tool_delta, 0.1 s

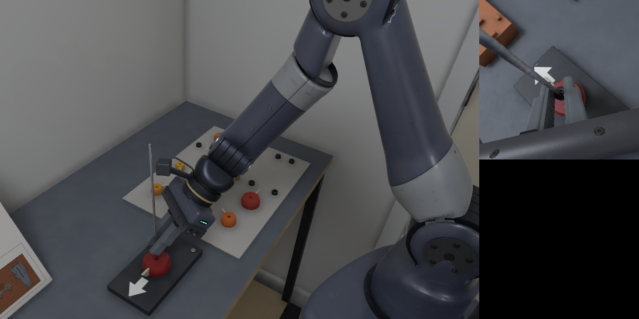R -108 584 501, -58 75 -31, -46 2 89, 14. Base. Camera 661, 5 60 80, 100 -8 0

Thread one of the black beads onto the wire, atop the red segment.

R486501517500501500486 B500500500
